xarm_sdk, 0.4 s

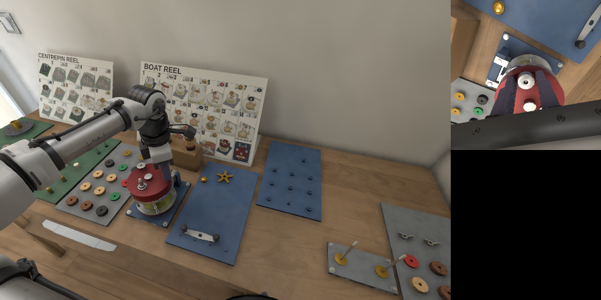R 586 313 138, 0 0 -100, -77 -64 0, 31. Base. Head 18 43. Camera 249 26 602, 70 23 -68, 31 -95 0
arm.set_servo_cartesian([585.6, 313.4, 138.0, -179.9, 0.0, -49.9])
arm.set_gripper_position(242)
base.move(0.0, 0.0, 0.0)
head.move(18.0, 42.9)

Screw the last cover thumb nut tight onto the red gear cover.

arm.set_servo_cartesian([585.7, 313.2, 138.1, -179.9, 0.0, -50.0])
arm.set_gripper_position(2)
base.move(-0.1, 0.1, 0.0)
head.move(17.9, 43.0)
